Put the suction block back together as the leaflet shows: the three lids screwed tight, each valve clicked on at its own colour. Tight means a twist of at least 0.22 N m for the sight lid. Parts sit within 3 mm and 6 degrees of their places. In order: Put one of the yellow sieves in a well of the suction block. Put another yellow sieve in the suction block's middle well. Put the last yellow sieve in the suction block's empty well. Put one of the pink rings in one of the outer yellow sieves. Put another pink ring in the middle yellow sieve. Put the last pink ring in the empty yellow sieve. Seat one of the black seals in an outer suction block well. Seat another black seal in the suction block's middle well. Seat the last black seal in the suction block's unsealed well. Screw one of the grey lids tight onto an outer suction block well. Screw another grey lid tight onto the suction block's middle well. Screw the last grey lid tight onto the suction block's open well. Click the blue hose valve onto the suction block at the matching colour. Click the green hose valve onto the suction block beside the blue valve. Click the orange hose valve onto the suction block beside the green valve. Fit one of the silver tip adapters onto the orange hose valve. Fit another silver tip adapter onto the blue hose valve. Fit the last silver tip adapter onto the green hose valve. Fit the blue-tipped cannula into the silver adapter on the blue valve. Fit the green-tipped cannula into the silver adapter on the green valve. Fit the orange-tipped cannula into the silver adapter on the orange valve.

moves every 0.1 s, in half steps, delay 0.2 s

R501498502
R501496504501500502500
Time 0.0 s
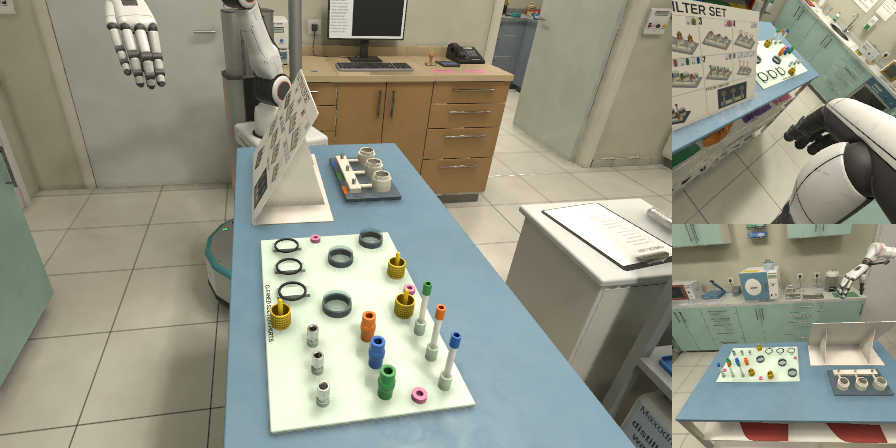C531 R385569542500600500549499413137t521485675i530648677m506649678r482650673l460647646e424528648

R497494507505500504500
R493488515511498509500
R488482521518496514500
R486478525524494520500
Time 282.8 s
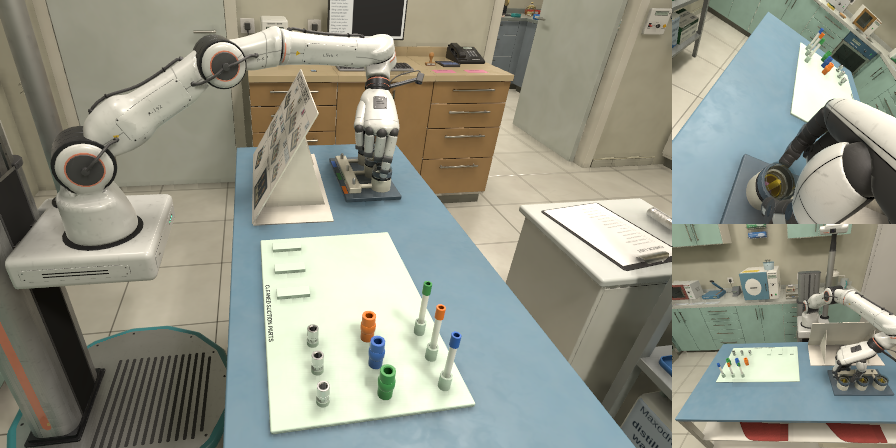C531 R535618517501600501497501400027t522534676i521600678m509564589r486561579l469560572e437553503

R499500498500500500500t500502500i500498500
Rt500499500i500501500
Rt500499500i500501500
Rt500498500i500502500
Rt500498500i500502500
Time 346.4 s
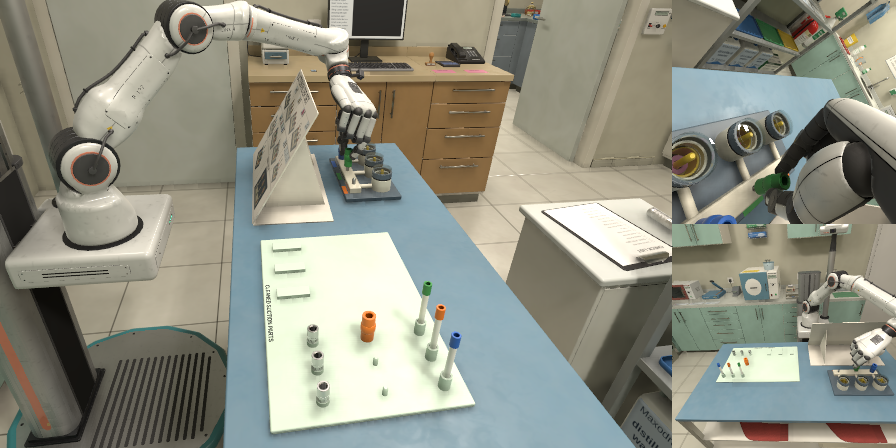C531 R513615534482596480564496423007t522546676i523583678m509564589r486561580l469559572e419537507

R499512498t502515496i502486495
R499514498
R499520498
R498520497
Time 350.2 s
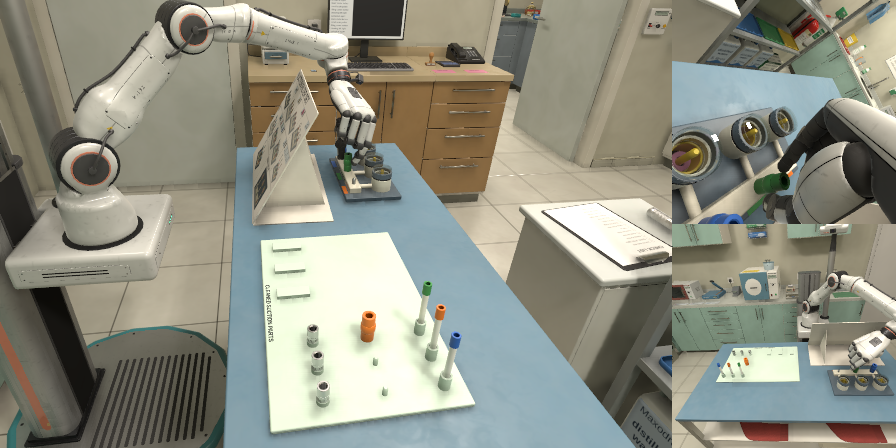C531 R513618534482596479564496423018t521539677i521593678m509562601r486559588l469556581e420537507

R499430471m500500503r500500503l501500502
R501456430r500499502l501500501
R504484399r500499502
R504494389
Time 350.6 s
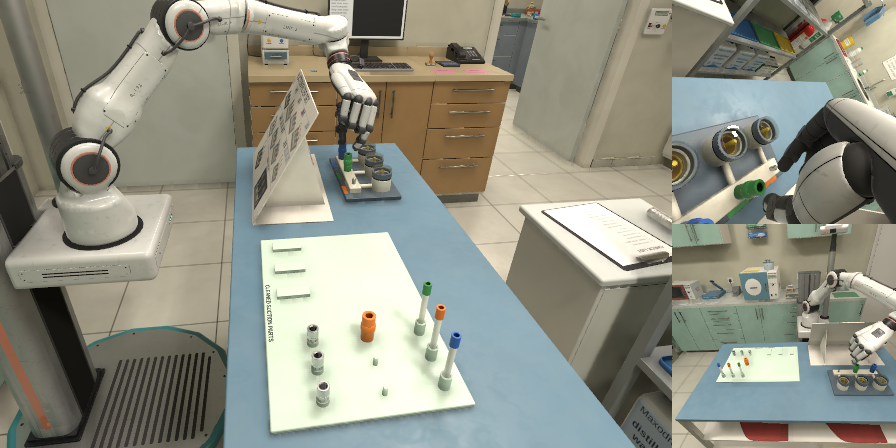C531 R513605532482596479564495423018t521539677i522594678m509562604r486558592l470556584e418534505

R504496389
R503496387
R503498387
R504498389
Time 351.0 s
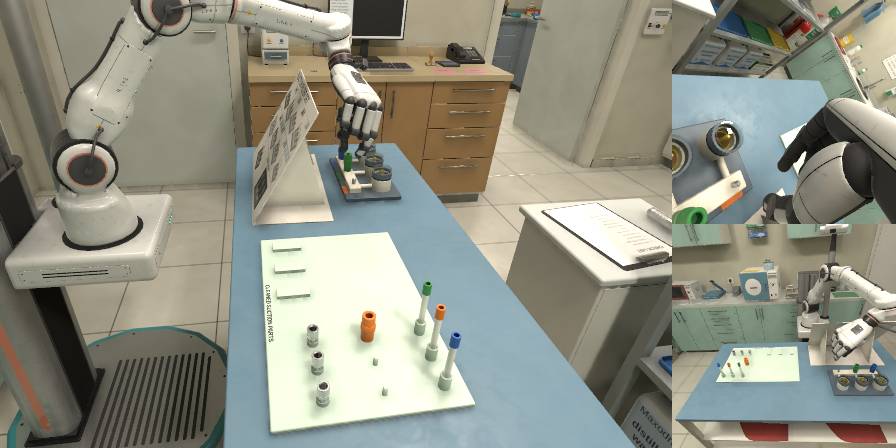C531 R514604510482596480564496423018t521539677i522594678m509562605r486557594l470556584e413525493

R504498389500502500500
R504498389
R504498389
R503498392499500498500
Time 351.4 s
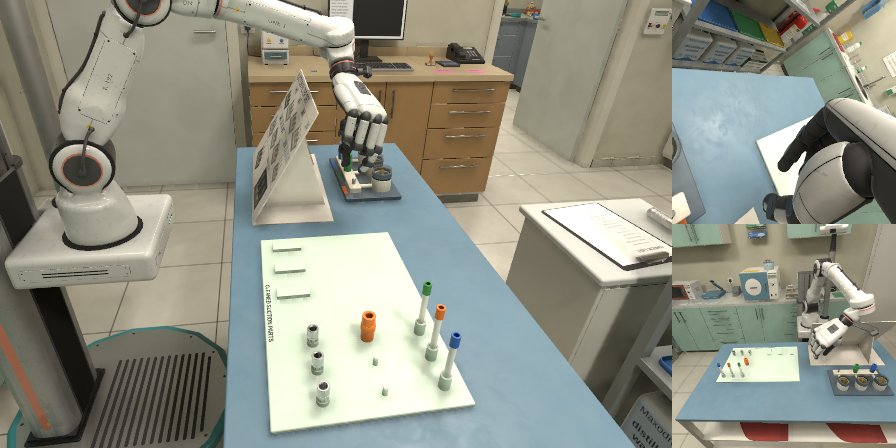C531 R514604486481596480564497423018t521539677i522594678m509562605r486557594l470556584e408520483

R503496392
R502496390
R503498387
R503498387
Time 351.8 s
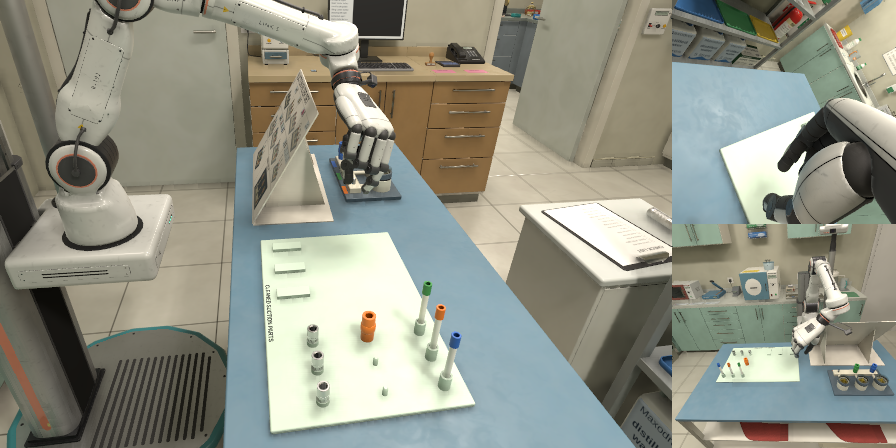C531 R515604462481596481563497423018t521539677i522594678m509562605r486557594l470556584e405518476

R504498389
R503496392
R504498389
R502500390500500497500
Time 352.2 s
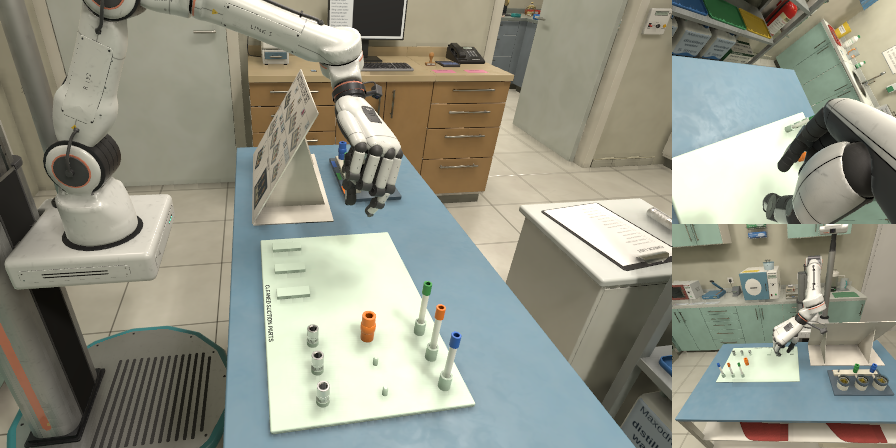C531 R516604438481596481563497423018t521539677i522594678m509562605r486557594l470556584e403517469

R503504392
R503510392
R504522396
R504532396
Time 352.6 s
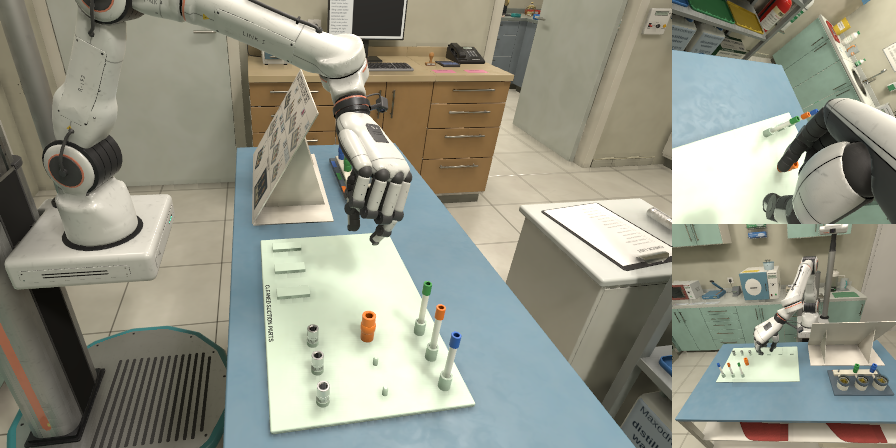C531 R517604414481597482563498423018t521539677i522594678m509562605r486557594l470556584e405517463

R503540404
R502544414
R502538434498502497500
R502528459
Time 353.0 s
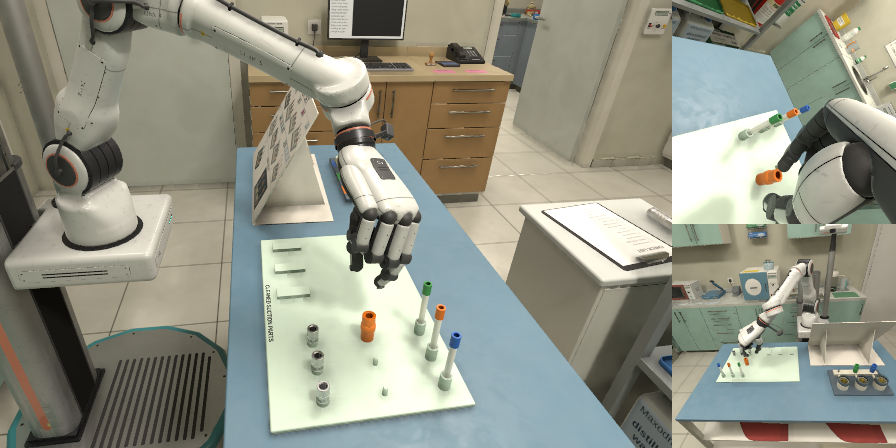C531 R517611392481597482563498423018t521539677i522594678m509562605r486557594l470556584e410521456

R501516477
hold
hold
hold
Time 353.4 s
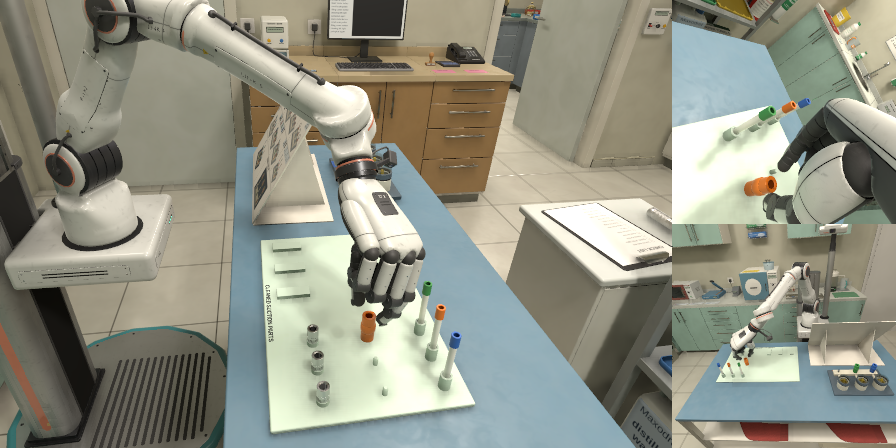C531 R518618381482597482562497422018t521539677i522594678m509562605r486557594l470556584e413524451

R498498501
hold
R498498504
hold
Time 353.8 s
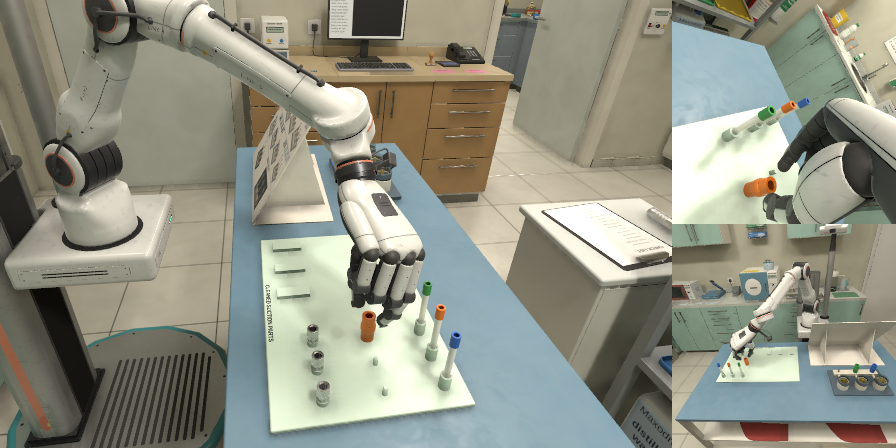C531 R518618381482597481563496422018t521539677i522594678m509562605r486557594l470556584e413523451

hold
hold
R496506501
R497514502
R497520502
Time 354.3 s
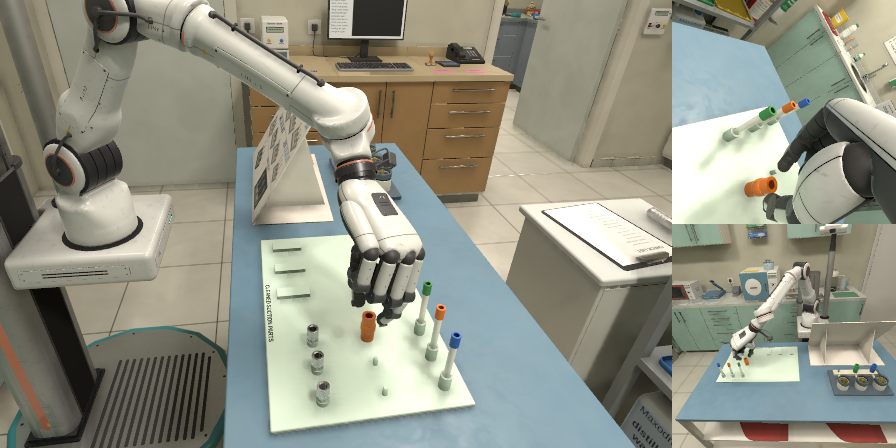C531 R518618382482597481563496422018t521539677i522594678m509562605r486557594l470556584e413523451

R497522502
R498518501
R498512501
R497504500
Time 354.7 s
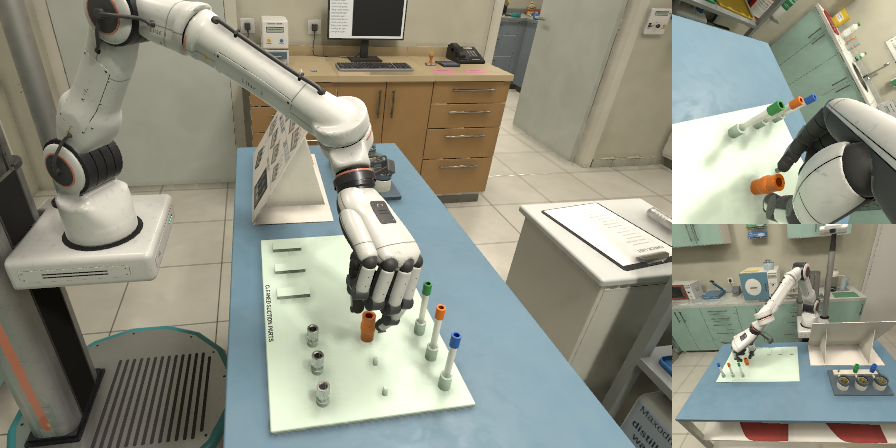C531 R518622382482597481562496422018t521539677i522594678m509562605r486557594l470556584e414524451

hold
hold
hold
R498498501t500505500i500496500
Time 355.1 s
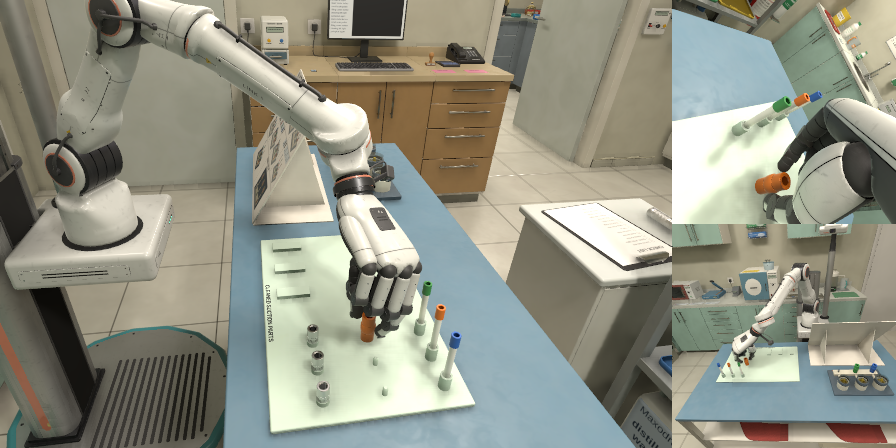C531 R518624382482597481563496422018t521539677i522594678m509562605r486557594l470556584e415524451

hold
Rt500505500i500496500
Rt500504500i500495500
Rt500504500
Rt500504500i500495500
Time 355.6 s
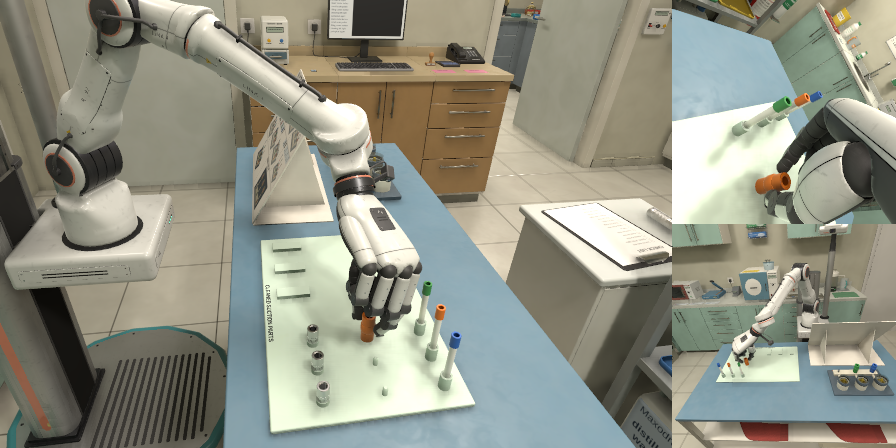C531 R518624382482597481563496422011t521544677i522591678m509562605r486557594l470556584e415524451

Rt500501500i500495500
Rt500503499i500496499
Rt500508497i501492497m500500496r500500497l500500497
Rt501514496i502488496r500500496l501500496
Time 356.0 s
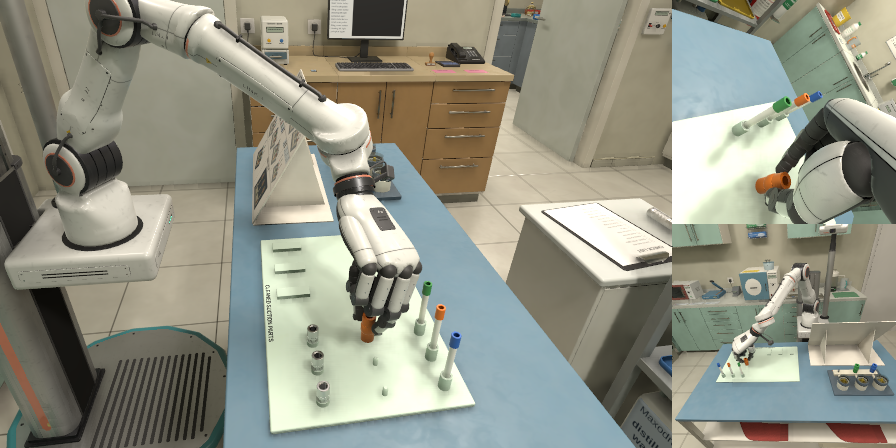C531 R518624382482597481563496422007t521546677i522586679m509562605r486557594l470556584e415524451

Rt501514496m500500495r500500496
Rt502514496i502488496m500500495r500500496l501501496
R498492501r500500496
R498484501m500500496r500500496l501501497
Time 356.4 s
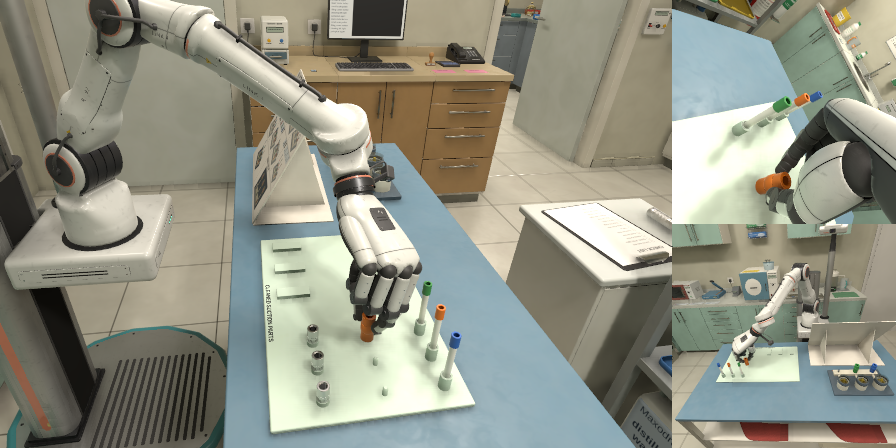C531 R518624382482597481562496422005t521547676i522585678m509562601r486557589l470556581e415524451

R498470501m500500496r500501496l500501497
R497458500
R497456500m500500496r499501496l500501497
R496466501m500500496r499501496l500501497
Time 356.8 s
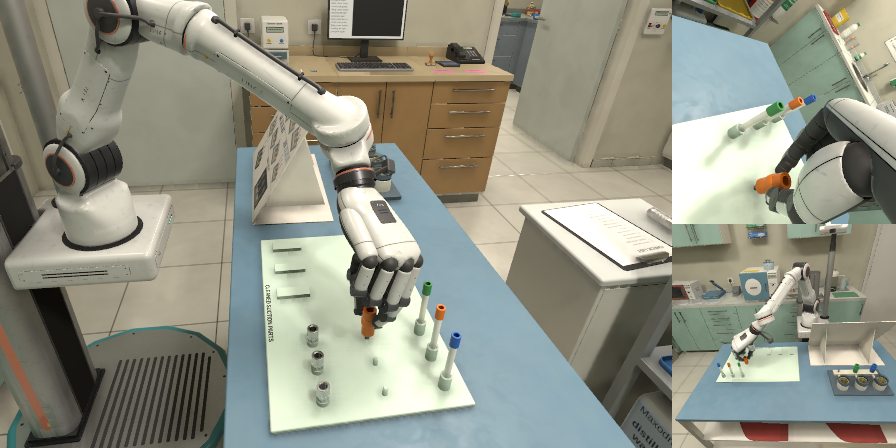C531 R518620382482597481563496422005t521547676i522585678m509562596r486558585l470557576e414524451

R498480501
R498490501m500501496r500502498l500501498
hold
hold
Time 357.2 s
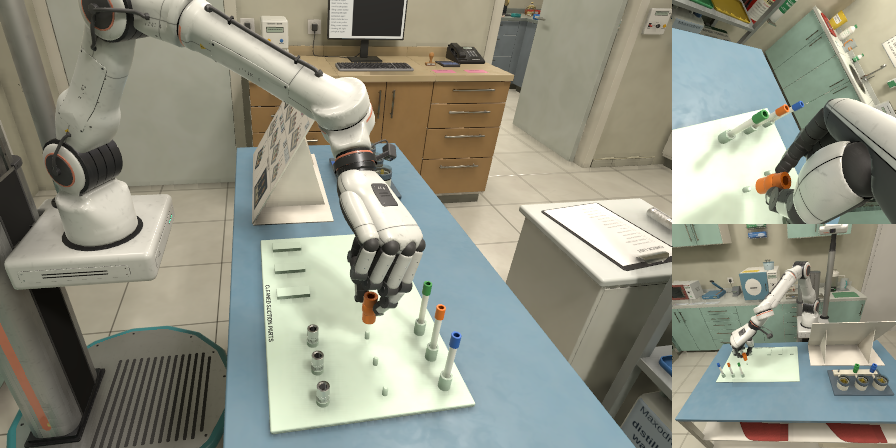C531 R518614382482597481563496422005t521548676i522585678m509563591r486558581l469559573e412523452

R498496514r499502499
R497492530
R495486555
R493484576
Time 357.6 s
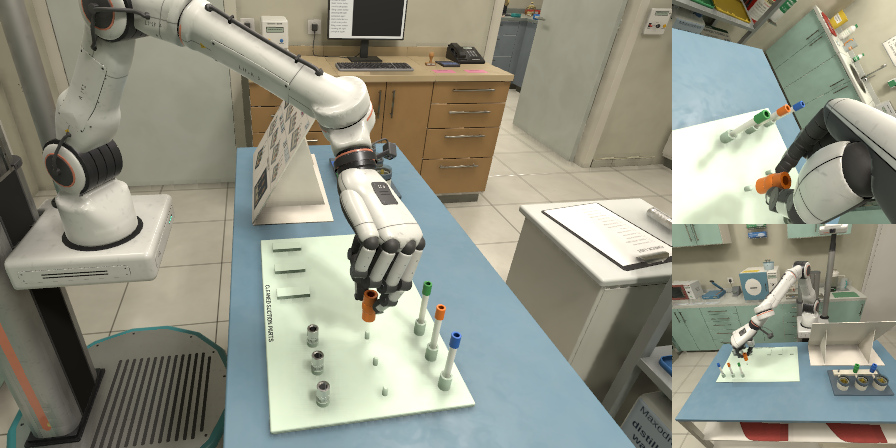C531 R518614384482597481562496422006t521548676i522585678m509564589r486561580l469559572e412522452

R495482595
R494482605
R493482606
R493484606501498502500
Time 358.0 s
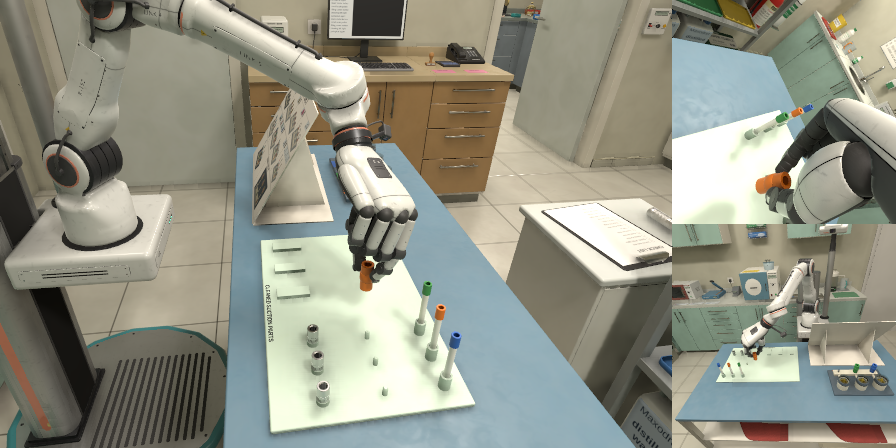C531 R517610401483597481563495422006t521548676i522585678m509564589r485561579l469559572e408519458

R495488610
R495490610
R494492608
R492494609
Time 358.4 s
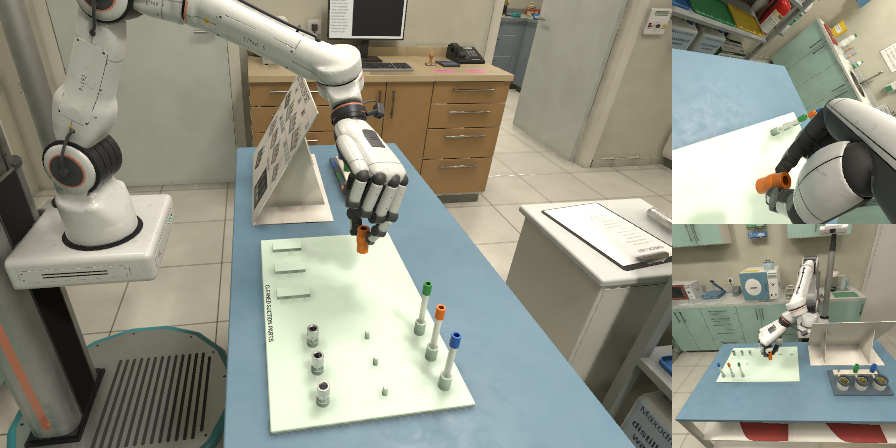C531 R517608424483597480563495423006t521548676i522585678m509564589r485561579l469559572e404517465

R494496608
R493498611
R493500611
R494500608
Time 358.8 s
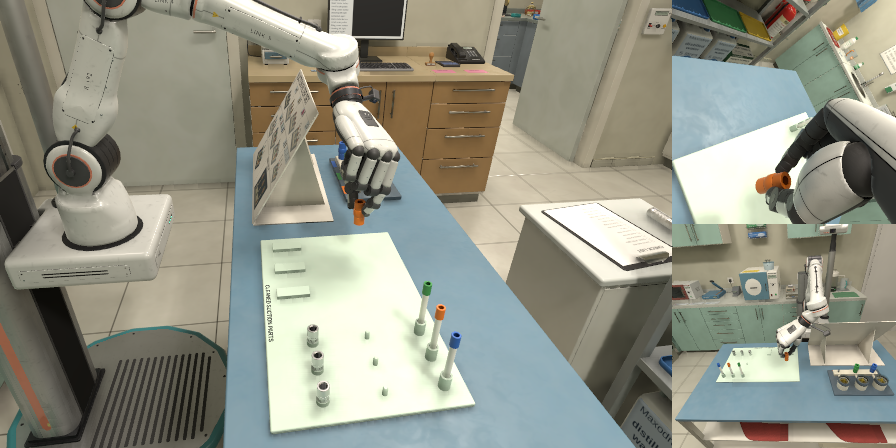C531 R516607447483597480563495423006t521548676i522585678m509564589r485561579l469559572e403517471

R494502608
R494506608
R494506608501498502500
R494506608
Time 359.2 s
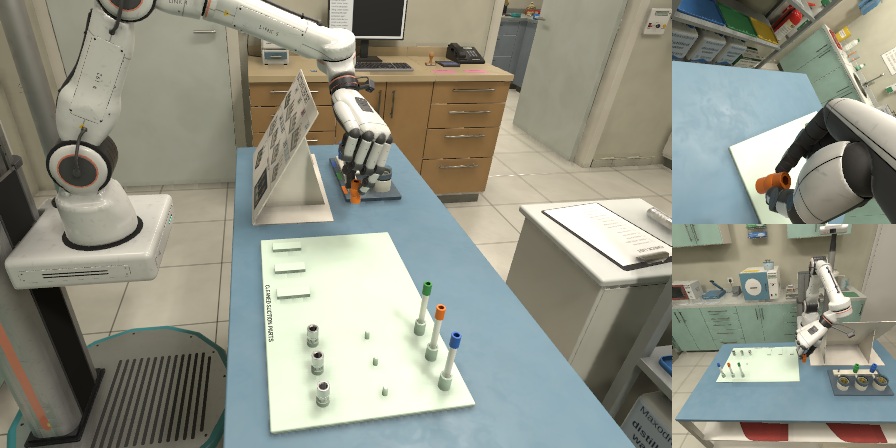C531 R515607471483597480563495423006t521548676i522585678m509564589r485561579l469559572e405518478

R494506605501500502500
R494508605
R494508598
R495508585
